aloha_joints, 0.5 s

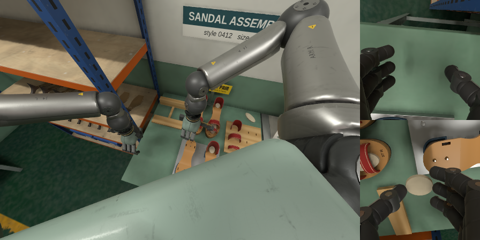R joints 106 37 -121 135 -65 -6 43, 359 -160 142, 0 2 -100, -77 64 1, 33, tips 0 -27 145, 23 21 147, 0 24 147, -23 20 147. L joints 93 28 -113 118 -70 -8 -37, 413 114 97, 0 1 -100, 82 -57 0, 65, tips 0 42 145, 23 -41 146, 0 -41 147, -23 -41 147. Torso joints 830. Base. Head -19 58. Camera 120 -23 702, 50 -17 -85, -33 -94 0
[1.624, 0.488, -1.971, 2.056, -1.225, -0.137, -0.640, 0.52, 0.000, 0.042, 0.145, 0.023, -0.041, 0.146, 0.000, -0.041, 0.147, -0.023, -0.041, 0.147, 1.851, 0.638, -2.113, 2.356, -1.132, -0.102, 0.754, 0.26, 0.000, -0.027, 0.145, 0.023, 0.021, 0.147, 0.000, 0.024, 0.147, -0.023, 0.020, 0.147, 0.830, 0.000, 0.000, 0.000, -0.334, 1.013]

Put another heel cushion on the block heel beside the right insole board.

[1.625, 0.488, -1.971, 2.057, -1.226, -0.136, -0.639, 0.52, 0.000, 0.043, 0.145, 0.023, -0.041, 0.146, 0.000, -0.041, 0.147, -0.023, -0.041, 0.147, 1.811, 0.576, -2.115, 2.447, -1.130, -0.175, 0.701, 0.14, 0.000, -0.025, 0.144, 0.023, 0.021, 0.147, 0.000, 0.020, 0.146, -0.023, 0.021, 0.147, 0.829, 0.000, 0.000, 0.000, -0.335, 1.013]
